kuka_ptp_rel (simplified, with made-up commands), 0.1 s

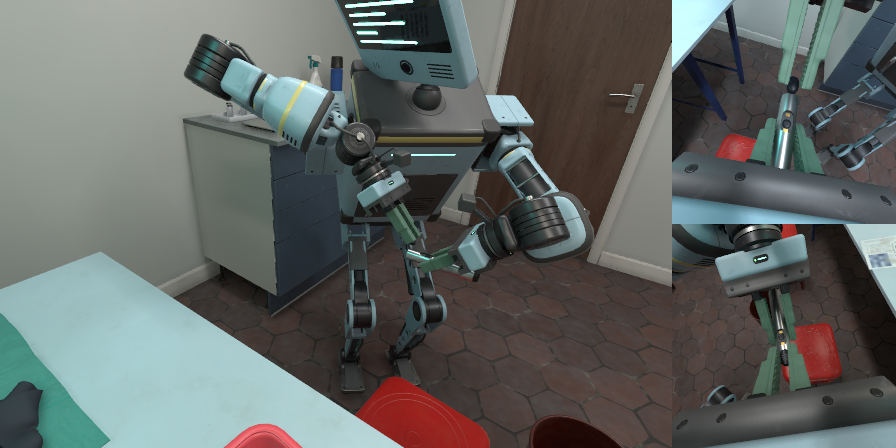R joints -4 134 46 139 72 -31 -126, 456 -109 891, 45 49 -74, 74 -67 0, 12. L joints 101 6 -52 75 -77 97 -65, 485 -73 843, -51 -57 -64, -74 67 0, 23. Torso joints 261. Camera 1066 -348 1222, -89 13 -44, 13 99 3

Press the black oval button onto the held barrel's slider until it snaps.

R: PTP_REL {A1 -0.16, A2 0.21, A3 0.10, A4 0.01, A5 -0.42, A6 -0.02, A7 0.52}
R: GRIP(0.0)
L: GRIP(0.0)
